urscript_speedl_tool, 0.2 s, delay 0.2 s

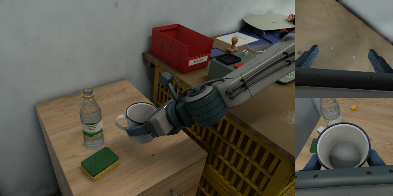R 4 416 469, -63 64 44, 57 0 82, 81. L 255 131 -480, -37 89 -25, -85 -22 48, 110. Camera 569, 3 58 82, 100 -5 0

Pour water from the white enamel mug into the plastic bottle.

speedl(in_tool([-0.110, 0.154, 0.054, 0.13, 0.00, -0.10]), a=5) # right
rq_move(90) # right
speedl(in_tool([0.000, 0.000, 0.000, 0.00, 0.00, 0.00]), a=5) # left
rq_move(0) # left
